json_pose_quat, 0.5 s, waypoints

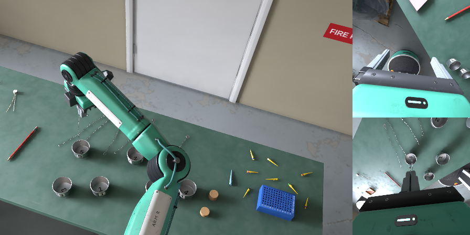R 683 -400 253, 7 3 -100, -97 -21 -7, 1. L 665 8 192, 0 0 -100, 2 -100 0, 110. Camera -33 -263 1138, 51 -36 -78, -47 -88 10
{"right": {"position": [0.683, -0.400, 0.253], "rotation": [0.034, -0.779, 0.626, -0.015], "gripper": 0.001}, "left": {"position": [0.665, 0.008, 0.192], "rotation": [0.002, 1.000, 0.010, 0.001], "gripper": 0.110}}

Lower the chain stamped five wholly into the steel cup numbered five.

{"right": {"position": [0.702, -0.384, 0.253], "rotation": [0.032, -0.779, 0.626, -0.015], "gripper": 0.000}}
